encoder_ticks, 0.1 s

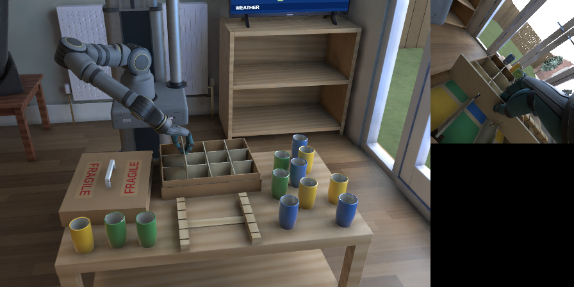R joints 58 70 71 122 -40 34 -65, 376 154 558, 2 11 -99, -7 99 10, 0, tips 13 34 104, 17 45 105, 4 45 105. Torso joints 265. Base. Camera 1556 101 1256, -86 12 -49, 14 99 0
2708,2848,2859,3438,1597,2432,1311,0,13,34,104,17,45,105,4,45,105,265,0,0,2048

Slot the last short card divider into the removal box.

2689,2870,2819,3426,1578,2409,1298,0,13,46,100,17,37,102,4,41,103,265,0,0,2048
